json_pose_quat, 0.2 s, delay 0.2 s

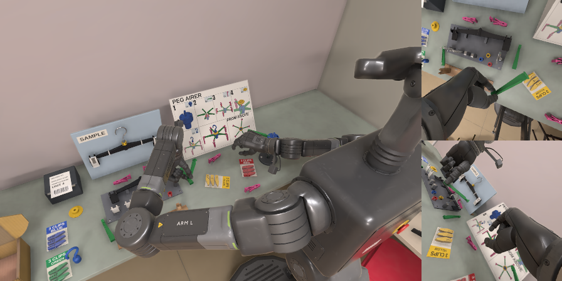R 431 35 982, 54 17 -82, 62 58 53, 9, tips 15 30 124, 15 64 126, 6 43 74, -10 40 66, -22 39 59. L 420 261 954, -35 -52 -78, -46 -62 63, 0, tips 15 -38 124, 16 -57 127, 7 -45 63, -10 -42 56, -22 -42 51. Base. Camera -151 476 1709, 64 -35 -68, -46 -89 1
{"right": {"position": [0.431, 0.035, 0.982], "rotation": [0.216, 0.413, 0.861, 0.204], "gripper": 0.009, "thumb": [0.015, 0.030, 0.124], "index": [0.015, 0.064, 0.126], "middle": [0.006, 0.043, 0.074], "ring": [-0.010, 0.040, 0.066], "little": [-0.022, 0.039, 0.059]}, "left": {"position": [0.420, 0.261, 0.954], "rotation": [0.322, 0.897, -0.289, -0.092], "gripper": 0.000, "thumb": [0.015, -0.038, 0.124], "index": [0.016, -0.057, 0.127], "middle": [0.007, -0.045, 0.063], "ring": [-0.010, -0.042, 0.056], "little": [-0.022, -0.042, 0.051]}, "base": [0.000, 0.000, 0.000]}

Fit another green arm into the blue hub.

{"right": {"position": [0.432, 0.035, 0.982], "rotation": [0.214, 0.413, 0.861, 0.204], "index": [0.016, 0.064, 0.125], "middle": [0.006, 0.044, 0.075], "ring": [-0.010, 0.041, 0.066], "little": [-0.021, 0.039, 0.060]}, "left": {"position": [0.417, 0.161, 0.944], "rotation": [0.393, 0.837, -0.363, -0.113], "thumb": [0.018, -0.055, 0.118], "index": [0.019, -0.038, 0.120], "middle": [0.007, -0.044, 0.063], "ring": [-0.011, -0.042, 0.056], "little": [-0.021, -0.041, 0.051]}}
